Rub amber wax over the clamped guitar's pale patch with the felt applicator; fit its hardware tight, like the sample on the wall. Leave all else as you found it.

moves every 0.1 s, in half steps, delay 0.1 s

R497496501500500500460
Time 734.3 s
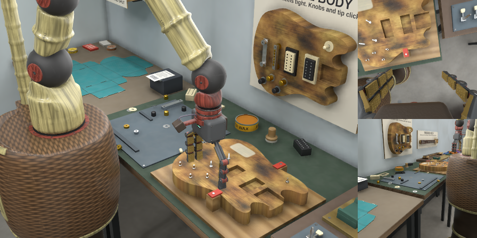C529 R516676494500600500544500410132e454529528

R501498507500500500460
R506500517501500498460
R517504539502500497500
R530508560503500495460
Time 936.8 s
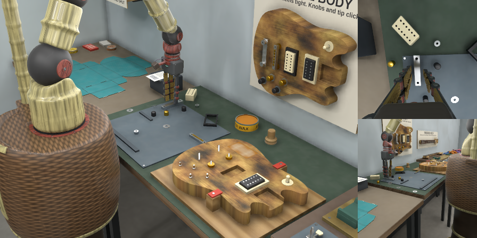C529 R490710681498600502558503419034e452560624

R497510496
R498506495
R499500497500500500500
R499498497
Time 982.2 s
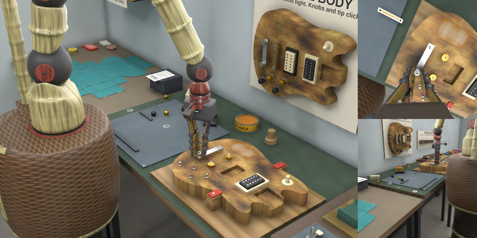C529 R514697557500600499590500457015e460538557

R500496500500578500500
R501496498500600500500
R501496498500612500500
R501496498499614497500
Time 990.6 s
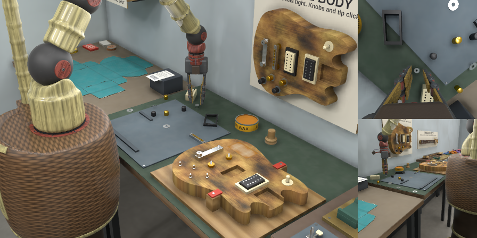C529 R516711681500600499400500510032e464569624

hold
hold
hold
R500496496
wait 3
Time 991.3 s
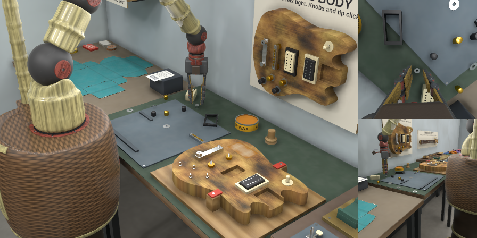C529 R516711681500600500400500510032e464569624

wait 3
R500500496
R500506496
R499512497
R499516497502500501500
R499514497
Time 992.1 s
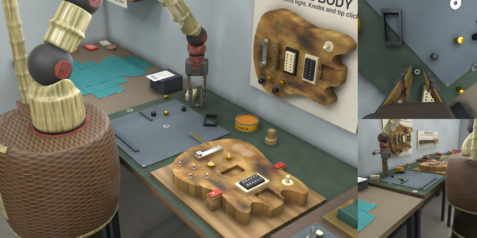C529 R516713680500600500400500510032e465570624

R500508496
R499500497
hold
R497496498500500500468
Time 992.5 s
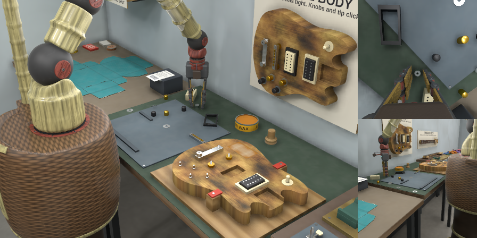C529 R516716680500600500400500510032e466572625

hold
hold
hold
hold
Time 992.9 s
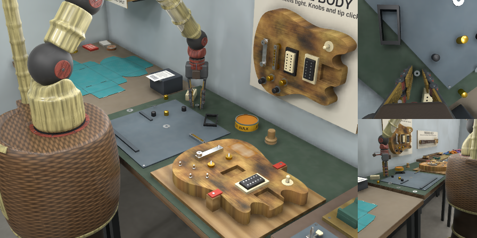C529 R516716680500600500400500510028e466572625

hold
hold
hold
hold
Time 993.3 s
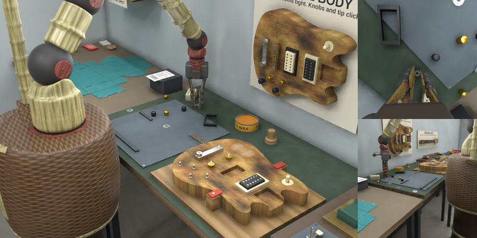C529 R516716680500600500400500510016e466572625

hold
R499490497
R499482497
R499470497
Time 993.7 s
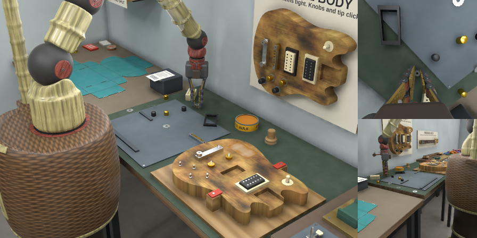C529 R516715680500600500400500510015e466571625

R498460495500496500500
R501454487500486500500
R503454474500472500500
R507464456500450500500
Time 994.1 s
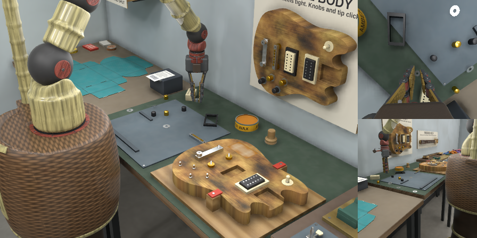C529 R516708679500600500400500505015e464566622

R507474438500430500500
R510482425499416502500
R510484421499408502500
R509486418500404500500
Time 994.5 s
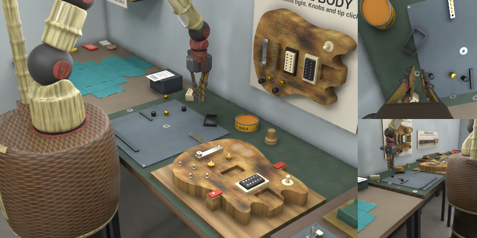C529 R518702665500600500413500450015e464559614

R509486418500402500500
R509486418497402501500
R512486417498402499500
R510486416500402500500
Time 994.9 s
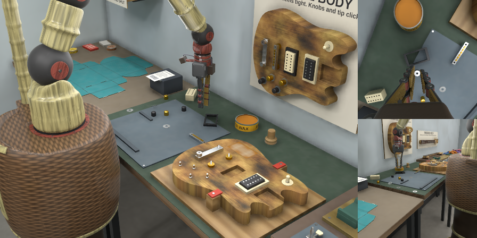C529 R520700648500600500468500405015e465553605

R509486418499402502500
R509486418498402499500
R509486418498402499500
R509486418498404499500
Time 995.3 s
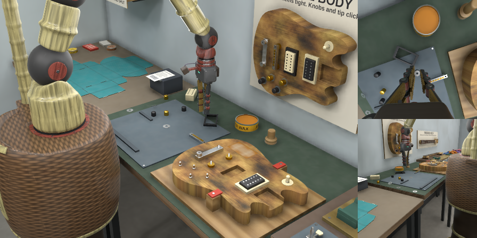C529 R522698632500600501531501405015e465548595

R511486419500404500500
R511486419499402502500
R510486416497402501500
R510486416498402499500
